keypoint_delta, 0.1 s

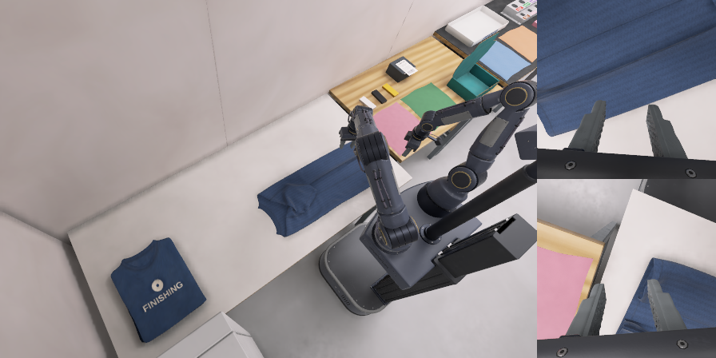R 723 1208 810, 0 100 -1, -49 0 -87, 43. L 418 1174 806, -2 100 -1, -100 -2 -9, 42. Base. Camera 1355, 4 88 47, 100 -4 0

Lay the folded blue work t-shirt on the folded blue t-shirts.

R494509495502501495493500501 L524515532498498494497500506 B500500500
